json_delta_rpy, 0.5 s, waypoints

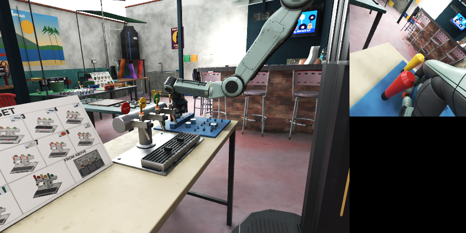R 631 -246 811, -7 -4 -100, -5 -100 5, 4, tips 22 38 128, 25 69 131, 8 53 78, -13 51 69. Base. Camera 261 948 1149, 31 -92 -25, -95 -31 -4

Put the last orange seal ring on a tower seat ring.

{"arm": {"position": {"x": -18.4, "y": 115.8, "z": 101.5}, "rotation": {"roll": 0.0, "pitch": 0.5, "yaw": 34.0}, "grip": 0.00, "thumb": {"thumb_x": 0.3, "thumb_y": 3.3, "thumb_z": -1.4}, "index": {"index_x": -0.1, "index_y": -4.6, "index_z": -2.2}, "middle": {"middle_x": 0.0, "middle_y": -0.2, "middle_z": 0.2}, "ring": {"ring_x": 0.0, "ring_y": -0.3, "ring_z": 0.5}}}
